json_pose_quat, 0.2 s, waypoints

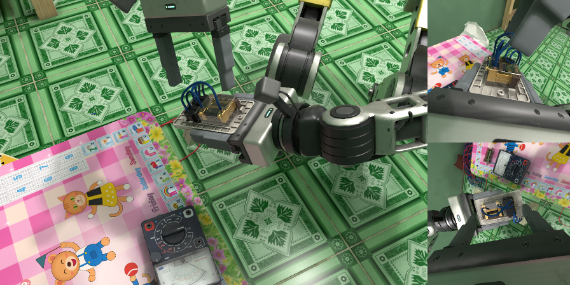R 428 -229 580, 38 34 -86, -16 -89 -42, 88. L 441 -204 514, -16 -89 -43, -98 18 -2, 70. Camera 802 -75 1022, -52 -18 -83, -34 94 0
{"right": {"position": [0.428, -0.229, 0.580], "rotation": [0.198, -0.957, 0.120, -0.172], "gripper": 0.088}, "left": {"position": [0.441, -0.204, 0.514], "rotation": [0.406, 0.537, -0.653, 0.347], "gripper": 0.070}}

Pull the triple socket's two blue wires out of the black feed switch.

{"right": {"position": [0.417, -0.253, 0.590], "rotation": [0.210, -0.969, 0.102, -0.080], "gripper": 0.048}, "left": {"position": [0.441, -0.204, 0.515], "rotation": [0.406, 0.537, -0.652, 0.347], "gripper": 0.059}}
